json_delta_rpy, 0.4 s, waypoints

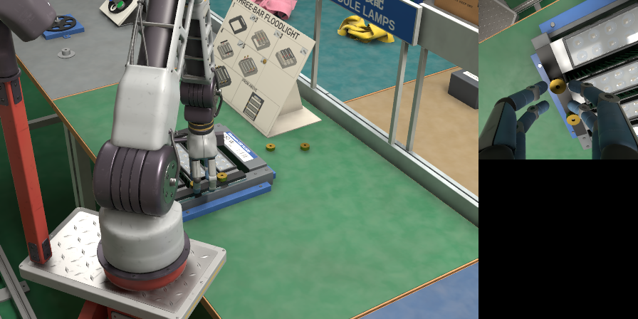R 634 70 78, -1 0 -100, 84 54 -1, 31, tips 18 -23 146, 18 24 146, -18 23 147, -18 -23 147. Base. Camera -666 -590 1128, 76 33 -56, 40 -92 0

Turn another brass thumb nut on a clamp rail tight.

{"arm": {"position": {"x": 8.9, "y": 14.8, "z": 0.0}, "rotation": {"roll": 0.1, "pitch": 0.0, "yaw": 57.3}, "grip": 0.24, "thumb": {"thumb_x": 0.0, "thumb_y": 0.2, "thumb_z": 0.0}, "index": {"index_x": 0.0, "index_y": 0.3, "index_z": 0.1}, "middle": {"middle_x": 0.0, "middle_y": -0.3, "middle_z": -0.9}, "ring": {"ring_x": 0.0, "ring_y": 0.5, "ring_z": -0.7}}, "base": {"forward": 0.2, "left": 0.3, "turn_left": 0.0}}
